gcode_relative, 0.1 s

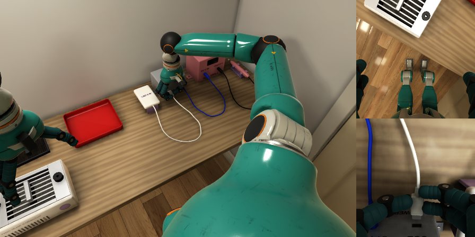R 473 -473 815, 0 1 -100, 40 92 1, 8, tips 0 -12 128, 12 12 130, -12 15 130. L 437 40 1060, 0 0 -100, 0 -100 0, 126, tips 0 75 145, 12 -74 147, -12 -74 147. Base. Camera 78 97 1503, 35 -54 -77, -84 -54 0

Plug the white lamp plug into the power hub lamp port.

T1 G91 G1 X2.5 Y-1.0 Z0.5 A-0.1 B-0.1 C0.3 S0.0
